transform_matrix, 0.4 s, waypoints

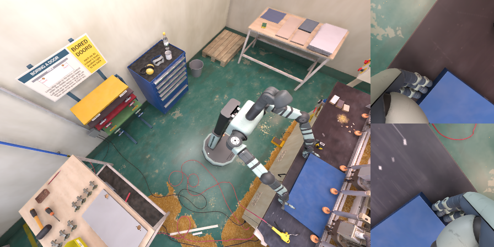R 711 -250 62, 95 1 -31, -31 0 -95, 81, tips 13 -11 103, 17 89 104, 4 90 105, -11 90 102. L 708 270 56, 95 1 -31, 31 -1 95, 81, tips 12 11 103, 18 -89 104, 3 -89 105, -11 -90 102. Base. Camera 30 -596 1390, -32 26 -91, 76 65 -8
right matrix: 0.010 -0.309 0.951 0.711 -1.000 0.003 0.011 -0.250 -0.007 -0.951 -0.309 0.062; gripper: 0.081; thumb: 0.013 -0.011 0.103; index: 0.017 0.089 0.104; middle: 0.004 0.090 0.105; ring: -0.011 0.090 0.102
left matrix: -0.008 0.314 0.949 0.708 1.000 -0.007 0.011 0.270 0.010 0.949 -0.314 0.056; gripper: 0.081; thumb: 0.012 0.011 0.103; index: 0.018 -0.089 0.104; middle: 0.003 -0.089 0.105; ring: -0.011 -0.090 0.102
base: 0.000 0.000 0.000

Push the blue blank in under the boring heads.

right matrix: 0.009 -0.303 0.953 0.718 -1.000 0.003 0.010 -0.250 -0.006 -0.953 -0.303 0.062; thumb: 0.013 -0.011 0.104; index: 0.017 0.088 0.105; middle: 0.004 0.087 0.106
left matrix: -0.011 0.301 0.953 0.716 1.000 -0.010 0.014 0.271 0.014 0.953 -0.301 0.056; middle: 0.003 -0.088 0.106
